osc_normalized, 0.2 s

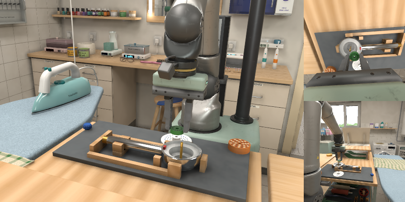R 448 8 986, 0 0 -100, 0 -100 0, 30. Camera 1005 137 1240, -89 -31 -33, -33 94 2

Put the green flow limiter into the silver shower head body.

[0.048, 0.072, -0.051, 0.000, 0.000, 0.000, 0.51]
